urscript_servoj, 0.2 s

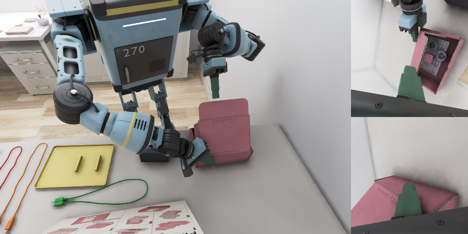R joints 92 16 -109 72 93 -14 65, 584 54 68, 35 69 -63, -7 -66 -75, 0. L joints 76 41 -56 136 45 -96 -31, 449 130 271, 63 -20 -75, -72 23 -66, 0. Torso joints 482. Base. Camera 816 -231 693, -59 32 -74, 46 89 1
servoj([1.6066, 0.2735, -1.9014, 1.2607, 1.6244, -0.2489, 1.1402]) # right
rq_move(255) # right
servoj([1.3210, 0.7096, -0.9795, 2.3728, 0.7774, -1.6734, -0.5494]) # left
rq_move(255) # left
set_torso([0.482])
set_base([0.000, 0.000, 0.0000])

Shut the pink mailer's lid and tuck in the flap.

servoj([1.6055, 0.2631, -1.9051, 1.2535, 1.6151, -0.2451, 1.1533]) # right
servoj([1.2597, 0.7469, -1.0092, 2.4256, 0.6625, -1.6188, -0.5313]) # left
set_base([0.000, 0.000, -0.0001])
